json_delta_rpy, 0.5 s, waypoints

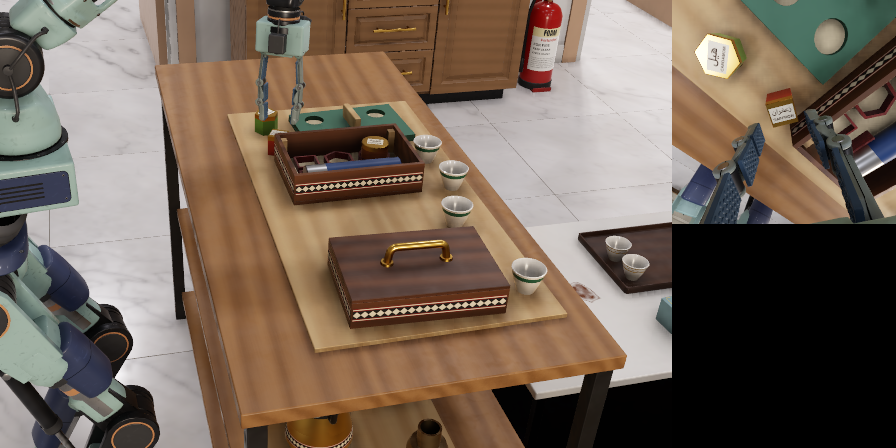R 534 169 103, -8 -12 -99, 83 -56 0, 52. Base. Camera -19 -1404 897, 34 77 -54, 93 -38 4

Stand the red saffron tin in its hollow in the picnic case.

{"arm": {"position": {"x": 0.6, "y": 0.9, "z": -41.8}}}
